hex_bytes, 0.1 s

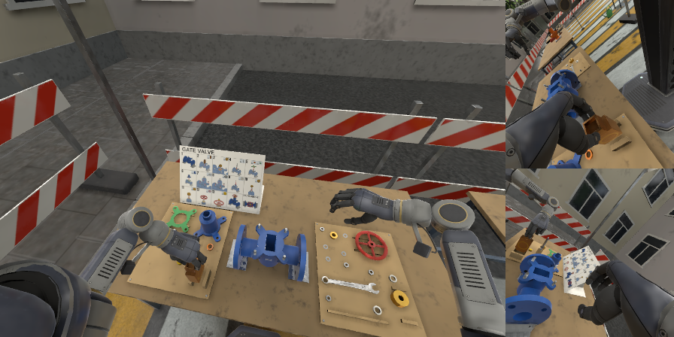R 271 516 321, -38 89 24, -75 -45 47, 40, tips 15 19 125, 21 74 126, 4 75 125, -12 75 122, -27 77 109. L -203 668 231, 0 100 0, -98 0 18, 28, tips 15 -26 124, 23 -69 126, 5 -68 125, -10 -43 56, -22 -41 51. Base. Camera 1564, 0 70 71, 100 0 0

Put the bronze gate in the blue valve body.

80080080080080080094B8008008008008008008008008008008008008008008007D37A4791800800800DC4800800800800800800800800800800800800800800800800800800
